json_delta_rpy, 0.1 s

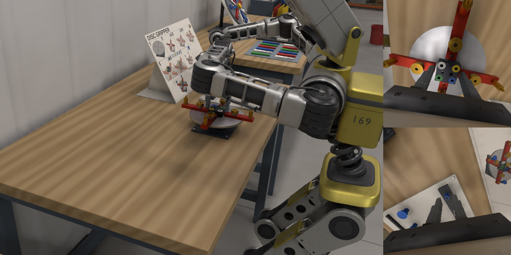R 505 -345 61, 0 0 -100, 97 -25 0, 25. L 398 -95 88, 0 -1 -100, 100 1 0, 61. Base. Camera 12 1158 662, 32 -83 -45, -92 -38 5

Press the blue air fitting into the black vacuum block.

{"right": {"position": {"x": 0.8, "y": -0.1, "z": -6.0}, "rotation": {"roll": 0.0, "pitch": 0.3, "yaw": -0.1}}, "left": {"position": {"x": -2.1, "y": 7.5, "z": 10.5}, "grip": 0.61}}
